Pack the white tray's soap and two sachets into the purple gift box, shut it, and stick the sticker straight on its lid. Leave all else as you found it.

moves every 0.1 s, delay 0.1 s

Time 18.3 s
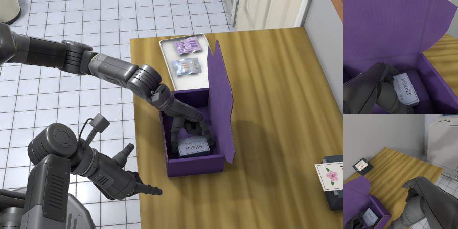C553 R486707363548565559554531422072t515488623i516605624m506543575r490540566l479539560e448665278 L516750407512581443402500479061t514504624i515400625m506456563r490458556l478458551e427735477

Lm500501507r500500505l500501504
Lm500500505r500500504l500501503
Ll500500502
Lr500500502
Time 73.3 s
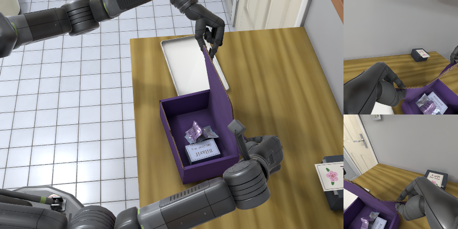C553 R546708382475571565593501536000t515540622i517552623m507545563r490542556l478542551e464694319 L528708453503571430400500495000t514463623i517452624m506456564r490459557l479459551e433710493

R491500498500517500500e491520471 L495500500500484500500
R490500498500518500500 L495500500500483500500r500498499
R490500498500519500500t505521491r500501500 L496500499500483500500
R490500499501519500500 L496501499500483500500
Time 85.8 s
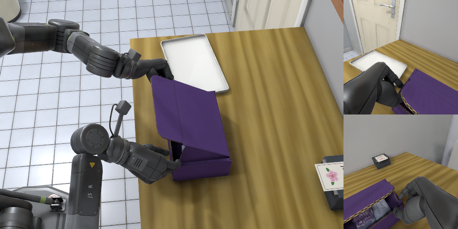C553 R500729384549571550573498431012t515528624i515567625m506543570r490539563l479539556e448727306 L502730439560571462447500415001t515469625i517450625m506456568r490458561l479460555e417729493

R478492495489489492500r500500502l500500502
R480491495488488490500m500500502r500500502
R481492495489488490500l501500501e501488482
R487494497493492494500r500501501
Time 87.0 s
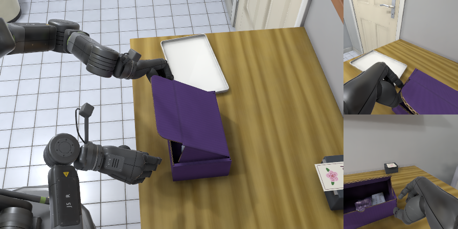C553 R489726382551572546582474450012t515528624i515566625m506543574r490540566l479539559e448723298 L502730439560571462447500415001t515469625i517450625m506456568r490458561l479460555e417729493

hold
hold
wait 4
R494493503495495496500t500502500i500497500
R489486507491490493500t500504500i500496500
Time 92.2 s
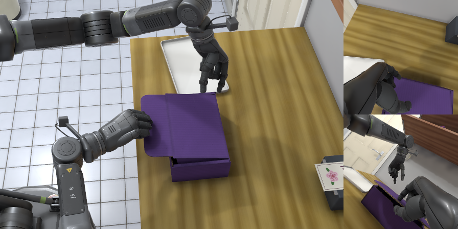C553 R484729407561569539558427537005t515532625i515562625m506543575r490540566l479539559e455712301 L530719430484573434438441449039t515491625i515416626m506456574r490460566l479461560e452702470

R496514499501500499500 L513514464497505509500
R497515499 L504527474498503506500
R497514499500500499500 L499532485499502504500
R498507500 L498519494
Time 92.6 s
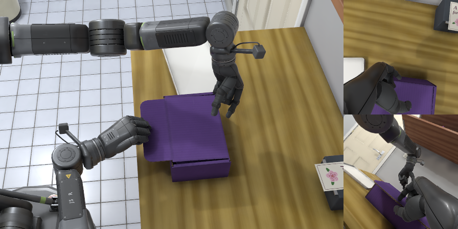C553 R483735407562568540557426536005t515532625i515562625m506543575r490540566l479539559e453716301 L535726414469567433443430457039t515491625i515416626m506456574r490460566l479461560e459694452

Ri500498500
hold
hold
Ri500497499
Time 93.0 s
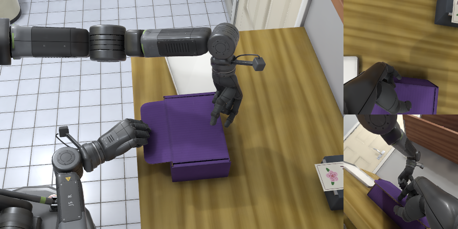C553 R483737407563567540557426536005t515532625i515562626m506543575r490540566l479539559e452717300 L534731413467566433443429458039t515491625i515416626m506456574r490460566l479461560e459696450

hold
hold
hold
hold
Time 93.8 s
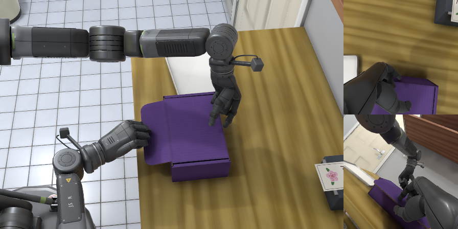C553 R483739407563566540556425535005t515532625i515562626m506543575r490540566l479539559e451719300 L533731412467566433443429458039t515491625i515416626m506456574r490460566l479461560e459698452

R510521500505501492500e491515502
R511518500506500491500i501495499
R508507500504500493500 Li499500499
R506495500502500496500
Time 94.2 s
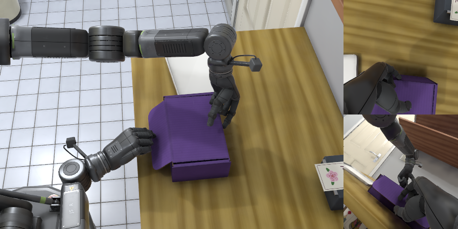C553 R486745407570556544548417529006t515532625i515563626m506543575r490540566l479539559e448724301 L532730412467566432443429459040t515491625i515416626m506456574r490460566l479461560e458698452

R506488500501501497500i500494498
R507484500502501496500
R508482500503500495500i499501500 Li499502500
R508482500503500495500t499504499i499504501e505493501
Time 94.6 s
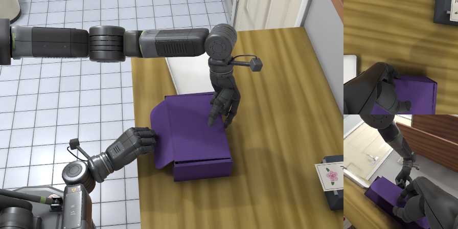C553 R488742408573552545544414527006t516529625i516557624m506543575r490540566l479539559e448724301 L533730412467566432443429459041t515491625i515413625m506456574r490460566l479461560e458698452

R510482500502501495500t499505499 L496500499i499505501
R511482501502501496500t499506498i499505501
R511483501502500497500t499506498i499506502 Li499507501
R511483500t499506498i499506502 Li498508500
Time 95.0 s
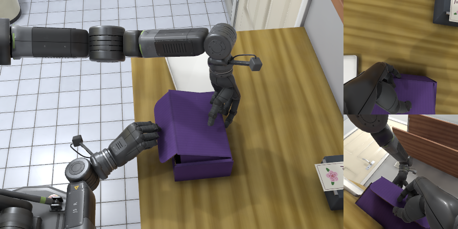C553 R491736408575546547539411524006t515529625i516558624m506543575r490540566l479539559e449722301 L533730412467566433442430459041t515491625i516412625m506456574r490460566l479461560e458698452

R512484500t499505499i499506502
R511485500t499502500 L497500499i498508500
R507489500t500498501 Li499507500
Ri499505501 Li499507500
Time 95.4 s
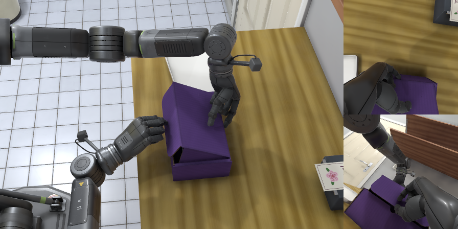C553 R495730409576545548538410524001t515536623i516560626m506543575r490540566l479539559e451720301 L533730412467566433442429459040t515491625i515414625m506456574r490460566l479461560e458698452

hold
Li500506500
hold
hold
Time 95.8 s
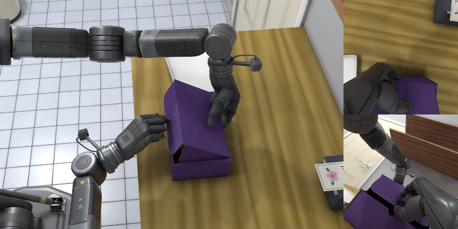C553 R496729409576544548538410524004t515533624i515561626m506543575r490540566l479539559e451719301 L533731412467566433442429459040t515491625i514415625m506456574r490460566l479461560e458698452

hold
hold
Li500507500
Ri499504500 Li500507499
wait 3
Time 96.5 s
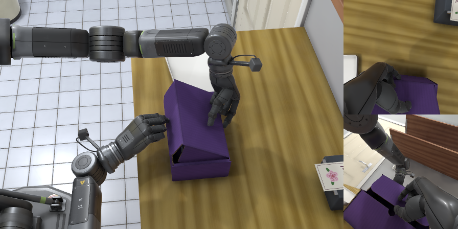C553 R496729409576544548538410523005t515533624i515562625m506543575r490540566l479539559e451719301 L533731412467566433443429459039t515490625i515416625m506456574r490460566l479461560e458698452

hold
hold
Li499505500
Ri499503501
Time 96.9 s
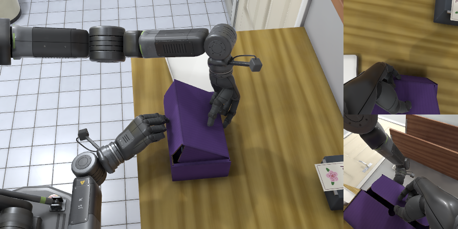C553 R496729409576544548538410523005t515533624i515562625m506543575r490540566l479539559e451719301 L533731412467566433443429459039t515490625i515416625m506456574r490460566l479461560e458698452

Rt500498500i499504501
R504499500498501503500i499505501e505493502 L498498499500500499500
R507499501495502508500e509486503 L499499500501501498500i500505501
R507500502493501511500t501499500i499505501 L498500501501501495500
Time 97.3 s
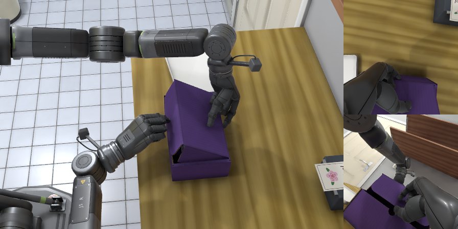C553 R496729409575548547540412525007t514531624i515563625m506543575r490540566l479539559e452718301 L533731412467566433442430459039t515490625i514416625m506456574r490460566l479461560e458699452

R505502501494501510500i499505501 L496500500502501491500
R502504500495500508500 L494502500502501488500
R500505500495500507500 L494502499502501487500
R499504499496500506500 L493503499504501486500e487519520
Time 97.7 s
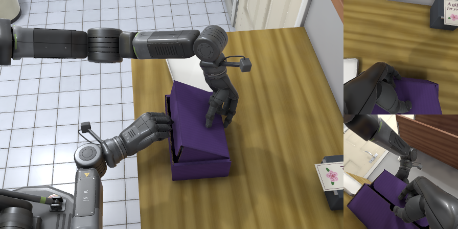C553 R498731409568561542552420532008t515531624i515564626m506543575r490540566l479539559e454714302 L532731412476572435432440458039t516491625i515417626m506456574r490460566l479461560e456704457

R498502499i499503500 L492505498506502484500t499497500l500500499
R491497497 L492506497507503483500t499494499i500505499m500500497r500500497l500500498
R480493495500501500500t500499500i499505501 L492507497507503484500i500504499l500500497
R478489489502502500500t500495500i499507501e497500493 L493507497507502486500t498496500i500502500m500500497r500500497
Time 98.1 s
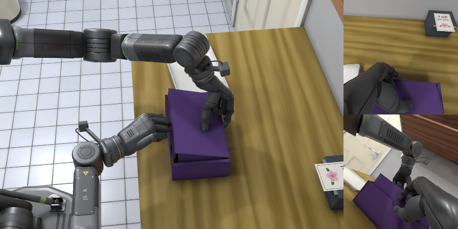C553 R495732408565565540555424534008t515531624i515565625m506543575r490540566l479539559e455713302 L531733412491581442420459457037t517490624i515419626m506456573r490460564l479461558e451712465

R486487480503504501500i500503500 L495505498506502487500t498495500i500503500m500500497r500500497l500499498
R498486473504506501500t500497500i501500499 L496505498505501489500t498497500i500502500r500499498
R505488471505506501500 L496505499505501490500m500500499r500499500
R516491472505506501500i500499500e493495479 L497501499504501492500t498498500i500501500m500500501l500500501
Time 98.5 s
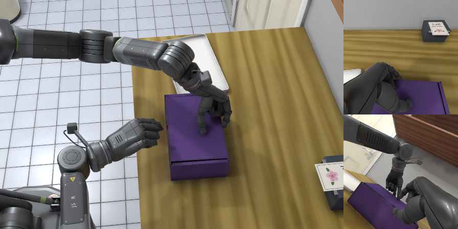C553 R491728400567564539558423527014t515526624i515568625m506543575r490540566l479539559e453712297 L530735412504585448413477456035t517488624i515420626m506456569r490459561l479460556e446716469

R529495475505506501500e495493482 L499493499t498499500m500500502r500500502
R540498477505506501500e496493486 L501488500i500501500
R546500478505506500500e497494490 L501483501m500500502l501500501
R549500478504506500500 L497484506500500497500t499494500i500506500m500500501
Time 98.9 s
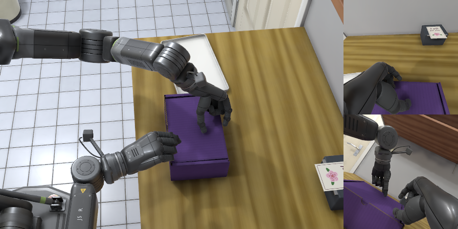C553 R504726390569562538561422516014t515526624i515567626m506543575r490540566l479539559e450710289 L530732412508586450412483456034t516487624i515420626m506456571r491459563l478460557e446717470

R548501479504505501500 L493487512500501494500t500493499i500507499m500500497r499500498l500500498
R549501478505506501500e501497499 L488490519500502491500t500496500i500505500m500500502r500501503l500500502
R550501478505506501500e503497503 L485492525500502489500t500499500i500502500
R549500479504506500500e504498506 L483493528500502488500t500495500i500506500m500500502r500500501l500500501
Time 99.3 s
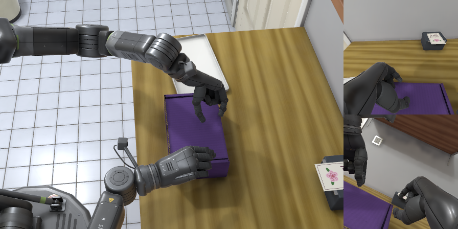C553 R525727381571561536563423506014t515526624i515567626m506543575r490540566l479539559e450709287 L527727418515585450410491457025t515482624i515426625m506456572r490460564l479461558e443717476

R549500479504506500500e505499509 L482493529500503487500t500499500i500501500m500500502r500500501l500500501
R548503481504505501500e507501514 L482493529499503487500i500498500m500500501
R548506484505505501500e508504519 L482494528499503487500
R547513490504505501500e509508527 L483494528500503487500
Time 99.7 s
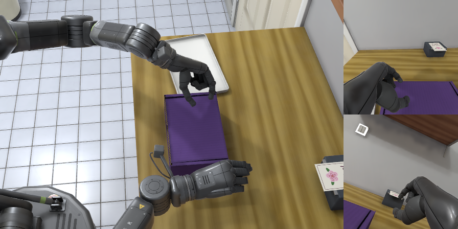C553 R546728373573560534564423497014t515526624i515567626m506543575r490540566l479539559e452708290 L521725430529581449408508461023t515480624i515427625m506456574r490460566l479461559e430720489

R546520496504505500500e511512537 L483494528500503487500
R533519501503504500500 L487495522500502490500
R514510502
R502501500 L498498501
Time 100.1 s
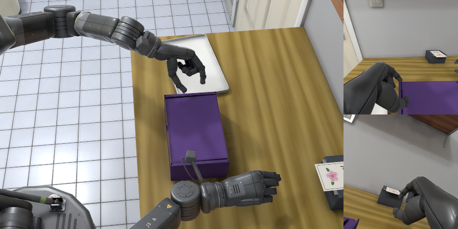C553 R562735371574558533564424489014t515526624i515567626m506543575r490540566l479539559e455712303 L516723440540576448410523464024t515481624i515425625m506456574r490460566l479461559e416720500

L499498498500500500500
hold
B501499501
B509494505
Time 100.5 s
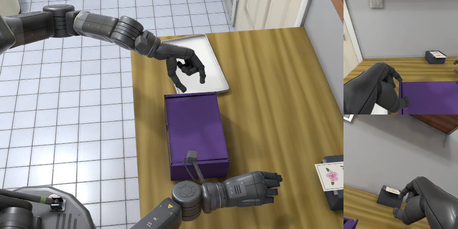C553 R563736371574558532564424489014t515526624i515567626m506543575r490540566l479539559e456712304 L516723439540576448410523464024t515481624i515425625m506456574r490460566l479461559e415720501

B521485512
B532476518
B538471520
B538471520
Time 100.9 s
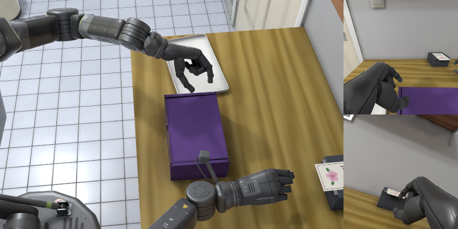C553 R573735372573558535565424491014t515526624i515567626m506543575r490540566l479539559e466712301 L523723439542576450411523460024t515481624i515425625m506456574r490460566l479461559e419720496

B531477517
B519486511
hold
L494497503
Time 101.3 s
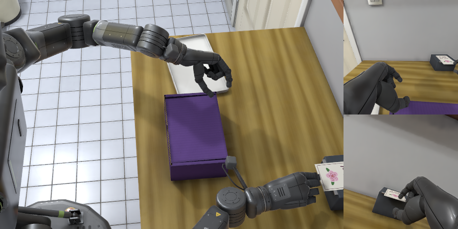C553 R586736372571559539565424494014t515526624i515567626m506543575r490540566l479539559e484712296 L534723436544576452413522456024t515481624i515425625m506456574r490460566l479461559e427720490

hold
hold
hold
hold
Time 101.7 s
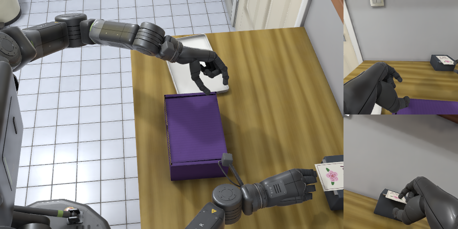C553 R584735373572558538565424494014t515526624i515567626m506543575r490540566l479539559e484712297 L532722437544576452413523456024t515481624i515425625m506456574r490460566l479461559e427720490

hold
hold
hold
hold
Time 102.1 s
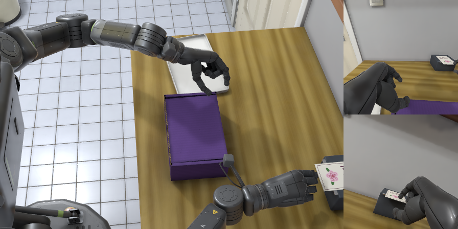C553 R585736373572558538565424494014t515526624i515567626m506543575r490540566l479539559e484712297 L532723437544576452413523456024t515481624i515425625m506456574r490460566l479461559e427720490

R507499501t500501500i500497500
R514499503t500502499i500496499
R518499504t501507499i501492498m500500498r500500498l500500499
R517499503t499500500i500499500m500501500r499500500l501500500
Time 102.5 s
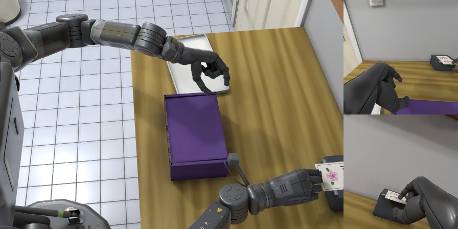C553 R589736374572558538565424494011t515528624i515564625m506543574r490540566l479539559e484712300 L532723437544576452413523456024t515481624i515425625m506456574r490460566l479461559e427720490

R516499502t500503500i500497500m500500499r500500499
R513498501t499499501i499502501m500500501r500500501l500500501
R508498499t500503500i500496500
R502497499t500503500i500496500
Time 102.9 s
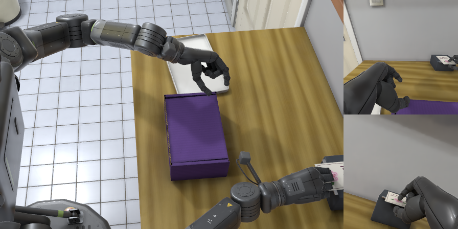C553 R595736375571558539565424494007t515530624i516562625m506543574r490540566l479539559e486712308 L532723437544576452413523456024t515481624i515425625m506456574r490460566l479461559e427720490

R499496499t500504500i501495500
Rt500504500i501495500
Rt500503500i501496500
R499498499t500504500i500495500
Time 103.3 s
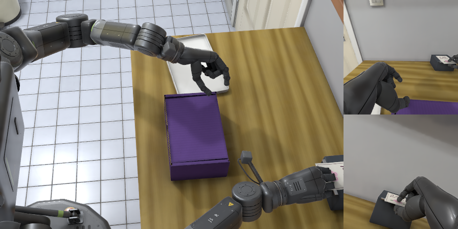C553 R596735375572558538565424494000t515535624i516556625m506543574r490540566l478539560e486711308 L532723437544576452413523456024t515481624i515425625m506456574r490460566l479461559e427720490

R500494499t500504500i500495500
R501489499
R502486499t500504500i500500499
R502486500t500505500
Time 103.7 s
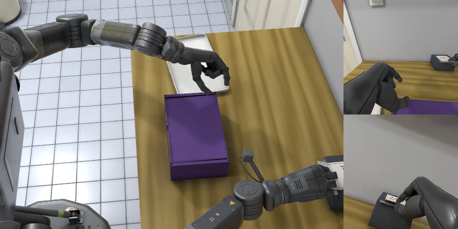C553 R596733375572558538565424494000t515538624i516552626m506543574r490540566l478539560e486710308 L532723437544576452413523456024t515481624i515425625m506456574r490460566l479461559e427720490

R503484500t500505500e504489502
R504482500t500504498i501495498e504487502
R505481499t501507497i502490497m500500497r500500498l501500498e504487504
R506480499t501512495i502487495r500500497
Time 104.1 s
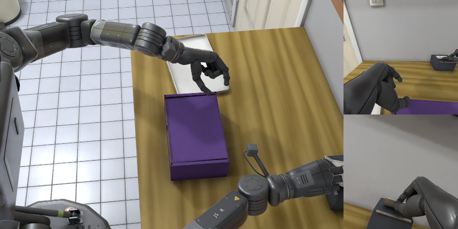C553 R598726375572558538565424494000t515538625i517550625m506543574r490540566l478539560e488706308 L532723437544576452413523456024t515481624i515425625m506456574r490460566l479461559e427720490

R507477500t502513495i502490496m500500497l501500497
R508474500t502515495i502489495m500500497r500500497
R504472499t502514496m500500497r500500497l501500497
R499471498i502488495m500500497r500500497
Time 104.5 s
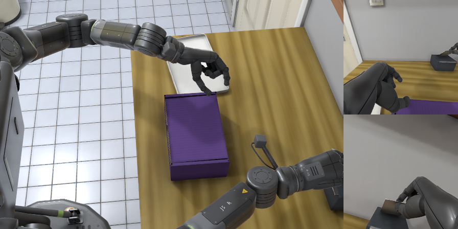C553 R602717375572558538565424494000t515540624i517550625m506543570r490540563l479539557e489701310 L532723437544576452413523456024t515481624i515425625m506456574r490460566l479461559e427720490

R497481498t502512496i502487495m500500497r500500497l500500498
Rm500500497r500500497l500500498
hold
Rm500500497r500501498l500501498
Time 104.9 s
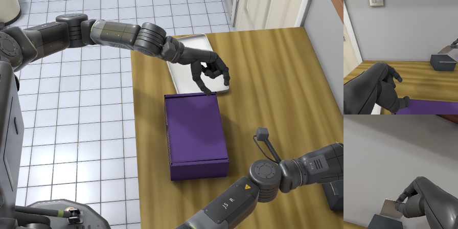C553 R601711375572558538565424494000t515540624i517550625m506543566r490540559l479539554e490697308 L532723437544576452413523456024t515481624i515425625m506456574r490460566l479461559e427720490

hold
hold
Rm500501499r499501499l500501499
R498498498
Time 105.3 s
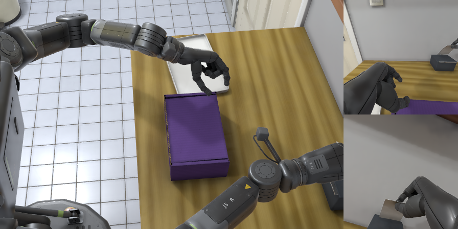C553 R601711375572558538565424494000t515540624i517550625m506544564r490541558l479540552e490697308 L532723437544576452413523456024t515481624i515425625m506456574r490460566l479461559e427720490

hold
Rm500501499r500501499l500501499
hold
hold
R477498508500500499500e499501486
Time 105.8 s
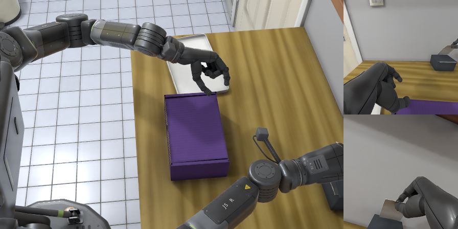C553 R601711375572558538565424494000t515540624i517550625m506545562r490542556l478542551e490697308 L532723437544576452413523456024t515481624i515425625m506456574r490460566l479461559e427720490

R456499517500500498500e497503476
R444499521500500498500e496506477
R444499521500500498500e496508485
R444499523500501498500e497509492
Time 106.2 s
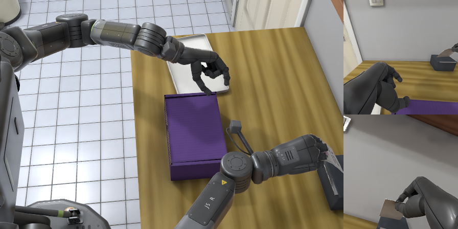C553 R584711382573557538563423494000t515540624i517550625m506545562r490542556l478542551e489698300 L532723437544576452413523456024t515481624i515425625m506456574r490460566l479461559e427720490

R445500523500501498500e498509497
R446500522500500498500e498509502
R444500522500500498500e498510505
R443499522500500498500e499511510
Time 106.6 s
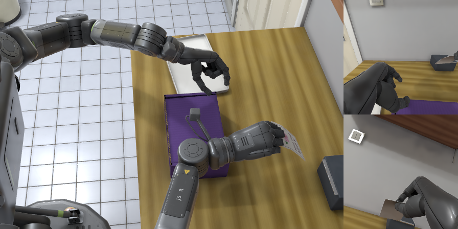C553 R562711391575554538561421494000t515540624i517550625m506545562r490542556l478542551e488701298 L532723437544576452413523456024t515481624i515425625m506456574r490460566l479461559e427720490

R444499523500500497500e500511515
R445500523e499511519
R445500523501501498500e499512524
R445499522501501498500e498512527
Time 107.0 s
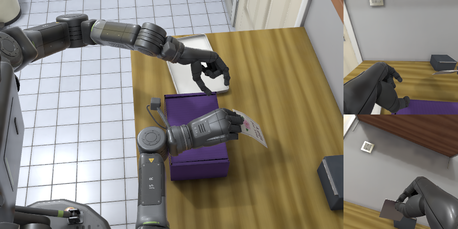C553 R540711400577552537558419493000t515540624i517550625m506545562r490542556l478542551e487705303 L532723437544576452413523456024t515481624i515425625m506456574r490460566l479461559e427720490

R444499522500501498500e497512531
R445499522500501498500e496511534
R449500521500500498500t503513495i502488495r500501500e495511534
R468499513500500498500e497507523
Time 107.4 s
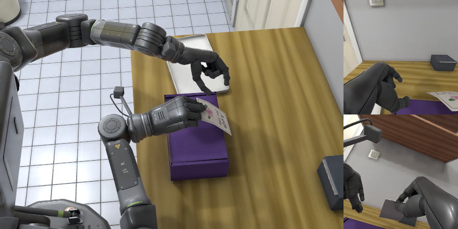C553 R520711408579550537556417492000t515540624i517550625m506545562r490542556l478542551e486710315 L532723437544576452413523456024t515481624i515425625m506456574r490460566l479461559e427720490

R487499504e498502509
hold
hold
hold
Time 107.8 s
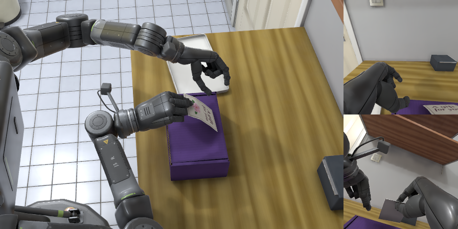C553 R512711412580548537554416492000t515540624i517550625m506545562r490543556l478542551e485712321 L532723437544576452413523456024t515481624i515425625m506456574r490460566l479461559e427720489

hold
hold
R500498500
hold
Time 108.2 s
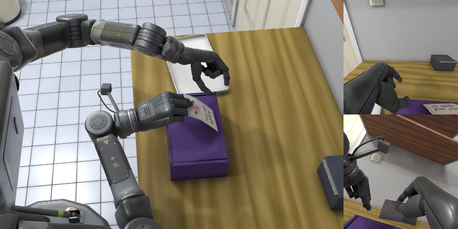C553 R512711412579548537554416492000t515540624i517550625m506545562r490543556l478542551e485712321 L532723437544576452413523456024t515481624i515425625m506456574r490460566l479461559e427720489

hold
hold
R496510499500502500500 L498501489
R493520498501503500500 L497503480
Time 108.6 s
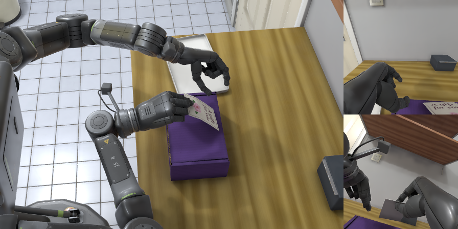C553 R512711412580548536554416492000t515540624i517550625m506545562r490543556l478542551e485712321 L532723437544576452413523456024t515481624i515425625m506456574r490460566l479461559e427720490

R492527498 L496505474
R493526498 L496504474
R492525498e489523499 L496504474500501500500
R492521498e488522499 L496504475
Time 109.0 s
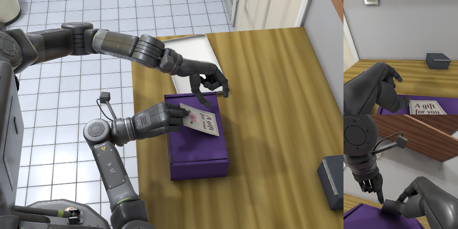C553 R509722412580548535554417490000t515540624i517550625m506545562r490543556l478542551e482718322 L531725427544576452413523456024t515481624i515425625m506456574r490460566l479461559e430724485

R492520498e487522498 L496505476
R492517499500500500500e487521498 L497505478
R495511499t504513496e490515499 L498507485
R498503499 L499509493
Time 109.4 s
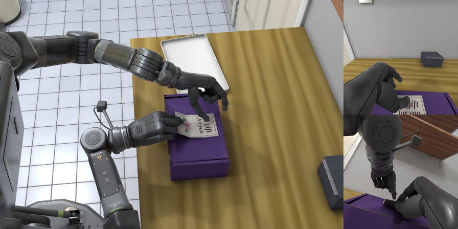C553 R506731411580548535554417490000t515540624i517550625m506545562r490543556l478542551e477728321 L530728418543576451413523457025t515481624i515425625m506456574r490460566l479461559e433728480

L499510498
Rt503510497i502491497 L499510499
R500497499t501503499i501497499 L499505499
R500495498t500499500i500501500 L500503499
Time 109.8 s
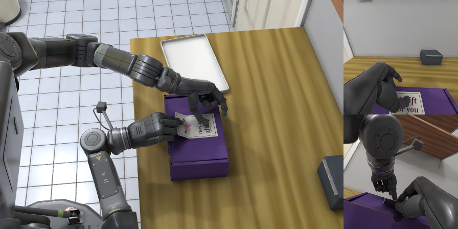C553 R506731411580548535554417490000t515540625i517551625m506545562r490543556l478542551e476729321 L530731417544575451413523457024t517480624i515425625m506456574r490460566l479461559e432730479

R499494498t500499500 Lt498501501
R499494498t500499500i499505501 L500502499501500500500t497502501
R499494498t500500499i498508502 Lt496502501
R498494498t500497499i498511500m500499502r500499501l500499501
